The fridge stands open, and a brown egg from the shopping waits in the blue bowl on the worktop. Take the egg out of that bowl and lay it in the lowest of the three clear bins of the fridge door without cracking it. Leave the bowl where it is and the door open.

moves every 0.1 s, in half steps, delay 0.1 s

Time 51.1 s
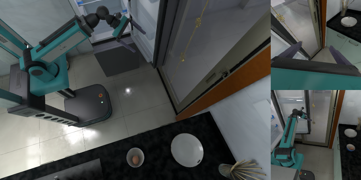C567 R502670406574561473449526418128e428634415

hold
R501504488499502502500
R502512467499506504500
R504522438500510507500
R504532414500514510500
R502538397500516513500
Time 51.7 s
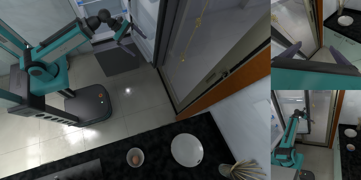C567 R502674397571564469444524421128e430635411

R499538390500518513500
R495538389500518513500
R492538390500518510460
R491538391500518510460
R489536390500518510460
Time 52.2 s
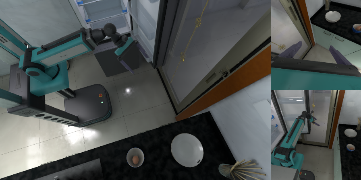C567 R502684367558571460430518431128e437640393

R489536390498518509500
R489538390500518507500
R491536391500518507460
R491536391500518507460
R488536392498518506479
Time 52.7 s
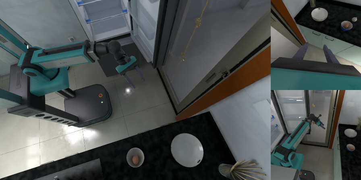C567 R499694338545575452418512444058e442645374

R488534392498516506500
R488536392498516506500
R489536390498518506500
R491536391496518505500
R491534391496516505500
